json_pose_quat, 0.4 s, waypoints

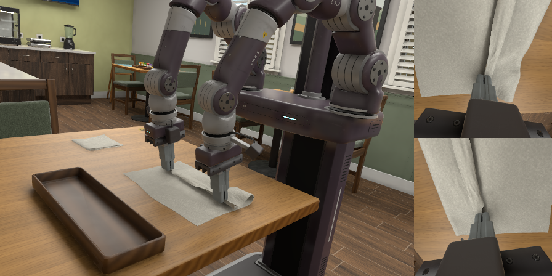R 410 -113 23, -18 0 -98, 98 0 -18, 2. L 411 97 23, -19 0 -98, -98 0 19, 2. Base. Camera 898 559 332, -66 -71 -26, -75 65 10
{"right": {"position": [0.410, -0.113, 0.023], "rotation": [0.062, -0.704, -0.704, 0.064], "gripper": 0.002}, "left": {"position": [0.411, 0.097, 0.023], "rotation": [0.065, 0.703, -0.705, -0.067], "gripper": 0.002}, "base": [0.000, 0.000, 0.000]}

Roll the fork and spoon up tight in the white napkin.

{"right": {"position": [0.410, -0.112, 0.023], "gripper": 0.015}, "left": {"position": [0.411, 0.096, 0.022], "rotation": [0.065, 0.703, -0.705, -0.068], "gripper": 0.015}}
